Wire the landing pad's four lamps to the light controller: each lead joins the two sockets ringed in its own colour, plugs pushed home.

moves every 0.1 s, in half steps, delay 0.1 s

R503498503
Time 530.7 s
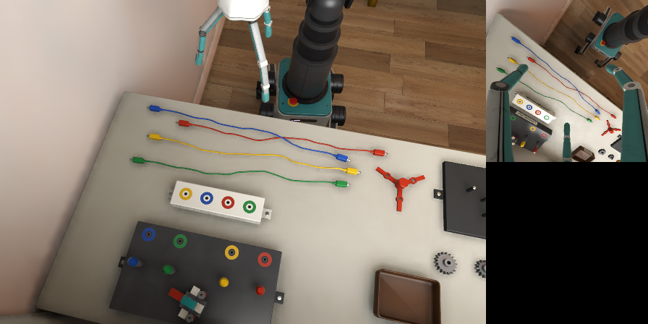C568 R498638363500600500600500493175t500404700i583548700m417548700e446536429

B501503501
B503511503
B505522506
B508533510
B510543513
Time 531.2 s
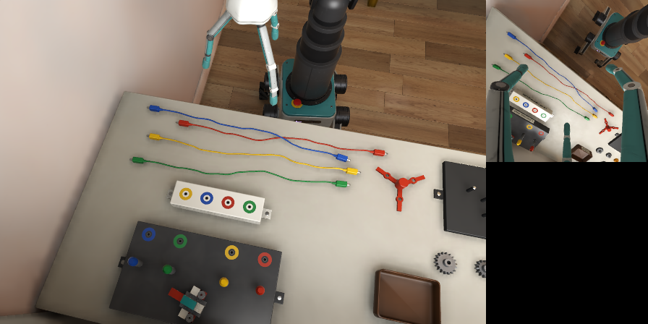C568 R504639361501600500600499495175t500404700i583548700m417548700e451535427

B512550515
B513556516
B514560518
B515562519
B515563519
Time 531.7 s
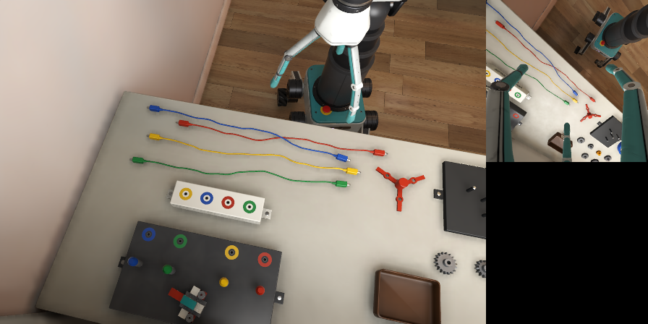C568 R542638349500600500600500501175t500404700i583548700m417548700e482535412

R497498500 B515562519
B514560518
B513555517
B512548515
B510540512
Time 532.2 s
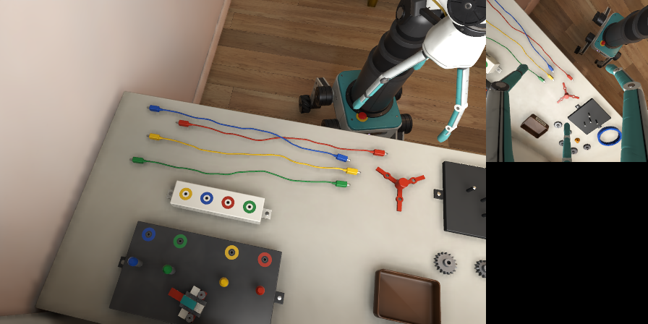C568 R582638338500600500600500508175t500404700i583548700m417548700e517536397

B507531509
B505520506
B503509503
hold
hold
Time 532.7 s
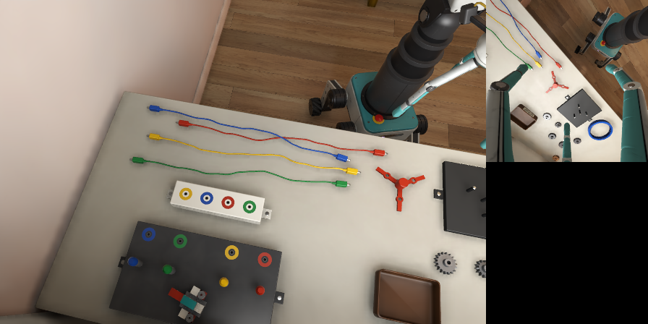C568 R597638334500600500599500510175t500404700i583548700m417548700e533537391

hold
hold
hold
R503488503500500500500t500501500i499500500m501500500 B500500500
R491480502500500497500t500507500i494497500m506497500
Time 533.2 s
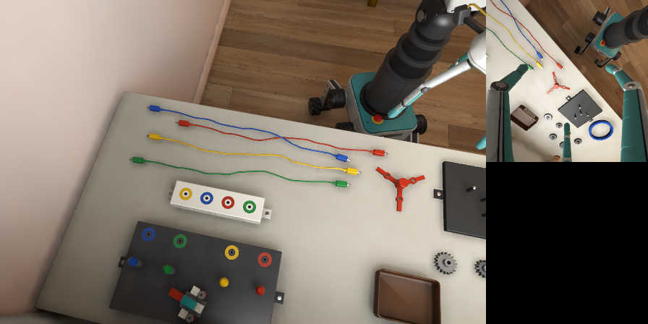C568 R596638334500600500599500510175t500404700i583548700m417548700e533536391

R462476501501502492500t500512500i490494500m510494500
R432478499501502486500t500511500i490494500m510494500
R402484498499502480500t500511500i491494500m509494500
R385494499496504477500t500511500i491494500m509494500
R389502501494504477500t500511500i491495500m509495500
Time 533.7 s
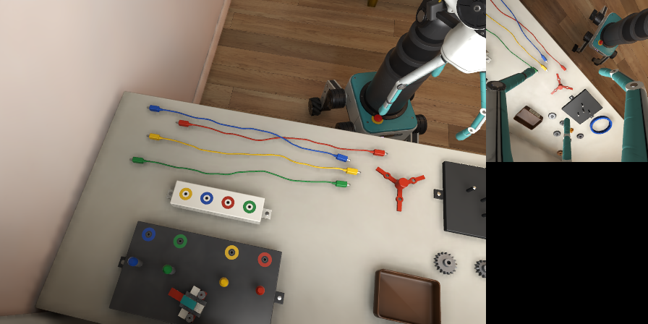C568 R583634334510600500599490509146t500421700i569540700m431540700e522545399

R404508504491504479500t500511500i490495500m510495500
R419510502489502481500t500511500i490495500m510495500e444610570
R424512503486502483500t500511500i490495500m510495500e471560587
R423512504480504485500t500511500i490494500m510494500e495510610
R417512506474508485500t500511500i490494500m510494500e511490623
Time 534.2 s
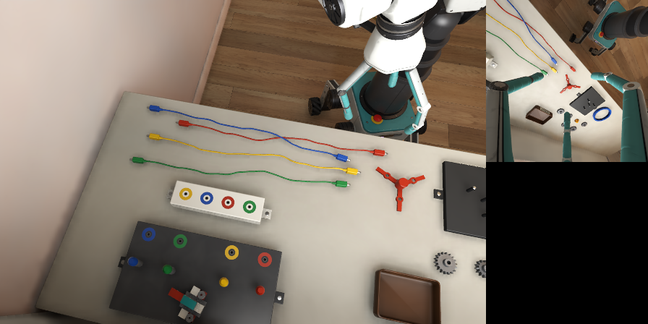C568 R564636333527596492596474508109t500440700i553531700m447531700e505571417

R404514507467510488500t500511500i490494500m510494500e517494634
R390520508460512492500t500512500i490494500m510494500
R380526509453514500500t500512500i490494500m510494500
R377530508452516508500t500511500i490494500m510494500
R377532508454516517500t500507499i491495499m509495499
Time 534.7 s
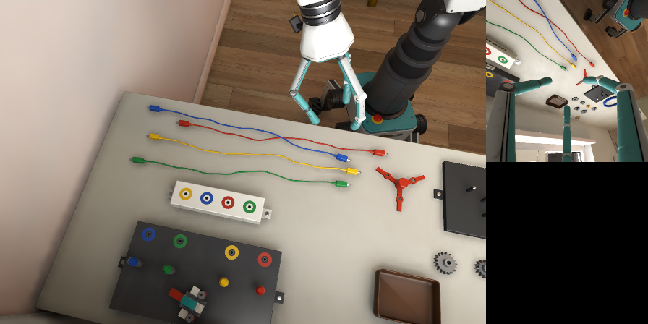C568 R542640332531588463595470509071t500459700i537521700m463521700e509571445

R380532506458518524500t500521495i473484493m527484493e527536592
R383532506463520533500t500503499i496498499m504498499e526528575
R384532505468520540500t500495502i506504502m494504502
R386532504475520542500t500489503
R386534501480522545500i506503501m494503501
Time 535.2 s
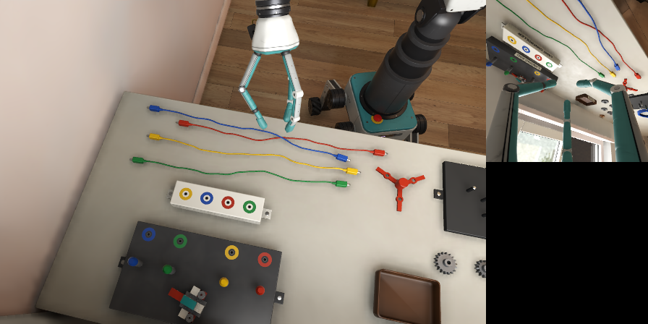C568 R514647331507577437600493502053t500466699i528517699m472517699e515576465

R387534498487524547500e509444477
R391534497494524546500e505424446
R394534494500522547500e492436428
R394538494507522546500e475482432
R389536491510522546500e459530441
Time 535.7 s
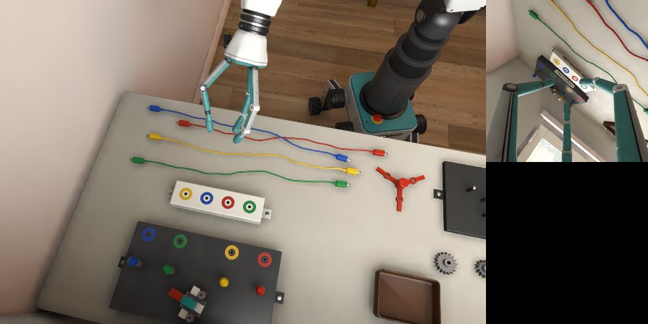C568 R487655331471569434596526486059t500464700i531518699m469518699e517565460

R381536492514526545500e450556440
R380534490520528543500e450554424
R383538488526528541500e452544405
R387540489532528538500e456544394
R392542488534528534500e459552388
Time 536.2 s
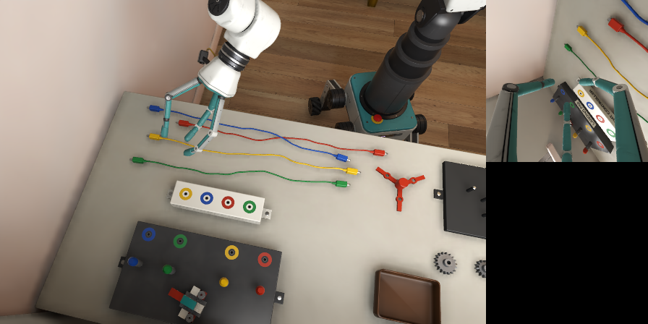C568 R460663329441564450580556476059t500464700i531518699m469518699e508572446

R400542489538530531500
R410542489540528526500
R424540490542528520500
R437536493544528515500
R452534493542528510500
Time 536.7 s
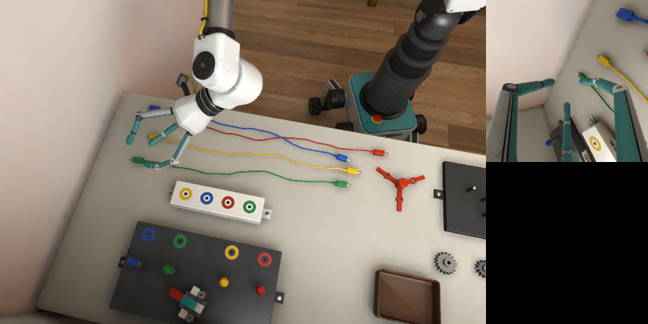C568 R438673329422560482562576481059t500464700i531518699m469518699e501584423

R465532492538524505500
R478526495531518503500
R489518499521514501500
R496510501513508500500
R501502502506504501500
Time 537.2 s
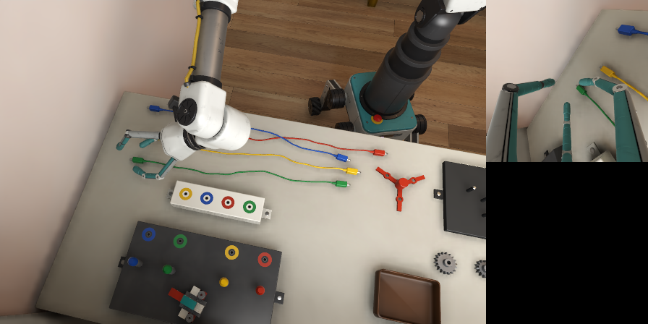C568 R431679329420559509558581492059t500464700i531518699m469518699e500601407

hold
hold
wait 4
R503494503
hold
R504494505
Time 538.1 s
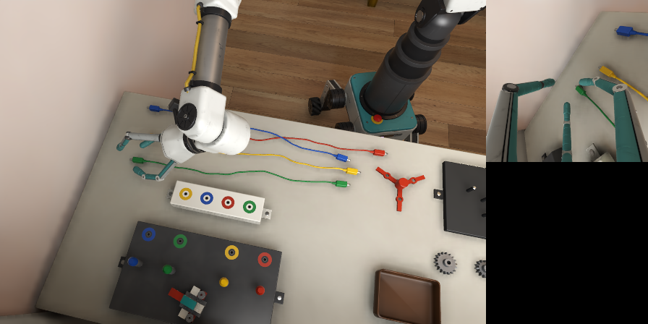C568 R431679329420559511558581492059t500464700i531518699m469518699e500602405

hold
R503496503
hold
hold
R501514504t500505500i496498500m504498500
R499530506t500511500i491495500m509495500
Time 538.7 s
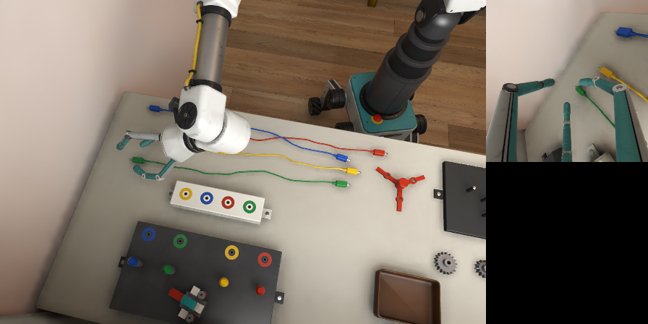C568 R431679329420559511558581492059t500464700i531518699m469518699e500602405

R498546507t500513500i490494500m510494500
R498548507t500513500i490494500m510494500
R499542506t500513500i490494500m510494500
R501534504t500512500i490494500m510494500
R503522503t500506500i491495500m509495500
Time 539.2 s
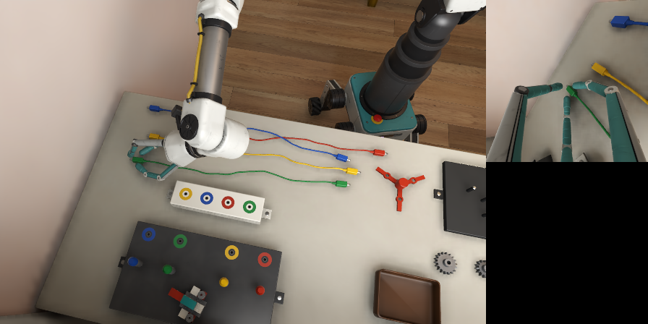C568 R430689330420559511558581492021t500485700i516509700m484509700e500605403

R503510503t500503500i496498500m504498500
Rt500503499i498499499m502499499
R501500502t500507498i493497497m507497497
Rt500499500i497500500m504500500
Rt500502499i495500499m505500499
Rt500506498i490497497m510497497
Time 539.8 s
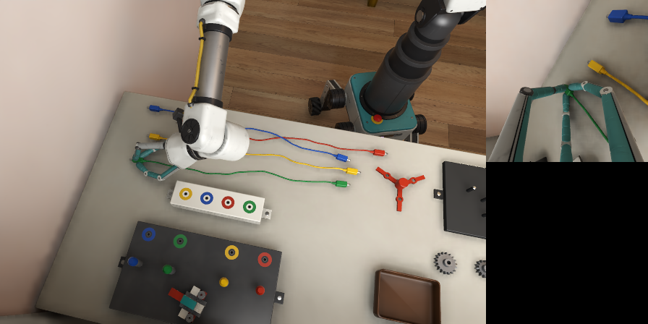C568 R430691330420559511558581492009t500491699i511504699m488504700e500606402

Rt500510497i487495495m513495495
hold
Rt500507497
Rt500506498i489496496m511496496
Rt500505498m511497496
Rt500506498i488496496m512496496
hold
R503494503497500500500i487496495m513496495
R504488502493500501500
R511474501486498502500
R523456496476498502500
R539442491462496501500
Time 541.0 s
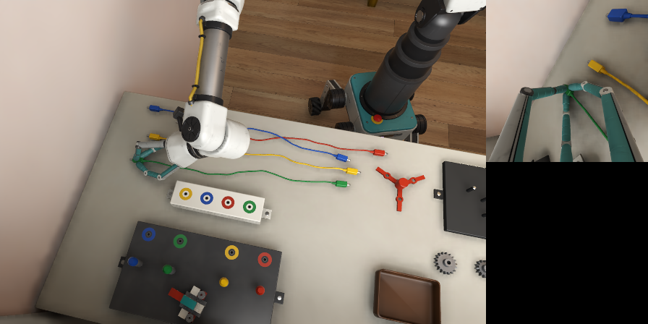C568 R431690330419559508558581490006t500494698i510504699m489504699e500605404

R558438486449496498500
R574440480441496492500
R585446477436494485500m513496496
R588452474434494480500e505446563
R588458474433496472500i488496496m513497496e507458565
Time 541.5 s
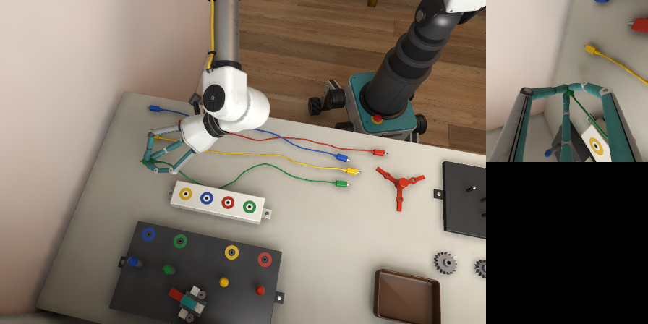C568 R443678324421559484561571463006t500494698i510504699m489504699e500591415

R588462471437496464500t500505499
R589466470440496459500t500504499i488497496m512497496
R589470470445496455500
R589474470451498450500t500502499i490498497m510497497
R588476468456498443500t500501499i492499497m508498497
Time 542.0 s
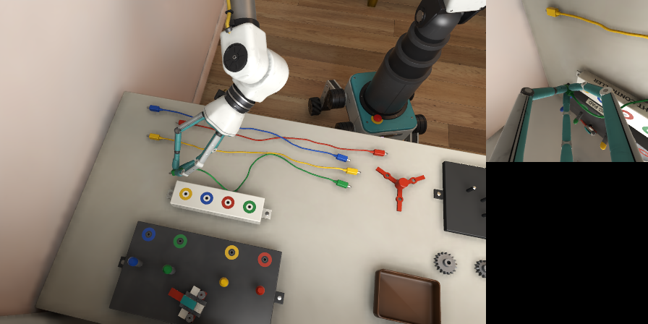C568 R463671316437562453574530441007t500494699i510505699m489505699e502583429

R588480466460498439500i492499498m508499498
R587484464468500436500t500501500
R584488467474500434500t500504499i487496495m513496495
R578494466482502432500t500505498i485495494m514495494
R568498469488504429500t500504498i487496495m512496495
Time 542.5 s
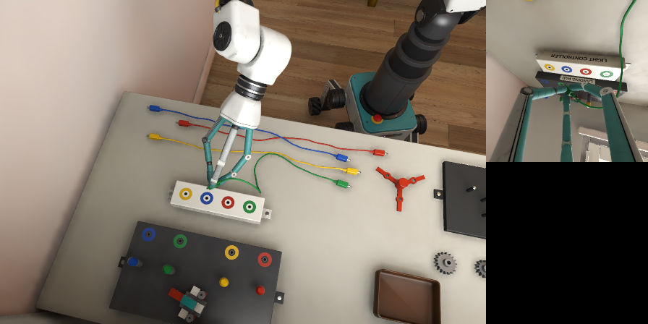C568 R483668307467568435576478439007t500494698i511505699m489505699e503581436

R557504471497506430500t500502499i489497496m511497496
R544510474502506431500t500503499i487496495m514496495
R535514479511508431500t500504499i485495495m515495495
R526516484519510432500e483570464
R520514486521510441500i486496495m514496495
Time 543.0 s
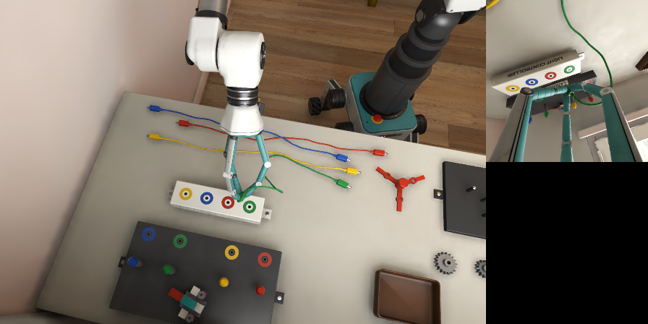C568 R496671301500576435552444435006t500494698i510505699m489505699e502586433

R514508491520508455500
R507504496514506473500
R504500502508502488500t500503499
hold
hold
